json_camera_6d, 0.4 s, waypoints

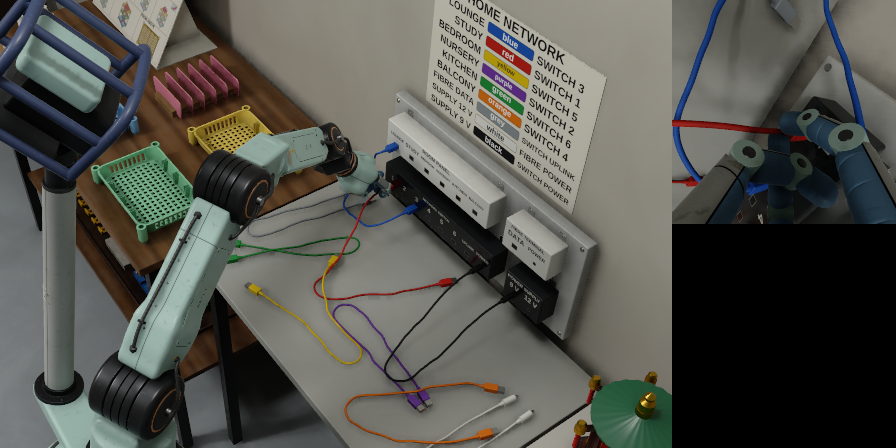R 94 -73 2016, 49 33 81, 66 -75 -9, 14, tips 0 28 102, 8 0 145, -8 0 145. Base. Camera 1465, 1 -72 -70
{"arm": {"position": [0.094, -0.073, 2.016], "rotation": [-0.572, -0.574, 0.586, 0.657, -0.748, -0.091], "gripper": 0.014, "thumb": [0.000, 0.028, 0.102], "index": [0.008, 0.000, 0.145], "middle": [-0.008, 0.000, 0.145]}, "base": [0.000, 0.000, 0.000]}

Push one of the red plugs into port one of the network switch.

{"arm": {"position": [0.100, -0.074, 2.019], "rotation": [-0.572, -0.575, 0.585, 0.652, -0.751, -0.101], "gripper": 0.029, "thumb": [0.000, 0.028, 0.102], "index": [0.019, 0.006, 0.144], "middle": [-0.019, 0.006, 0.144]}, "base": [0.000, 0.000, 0.000]}
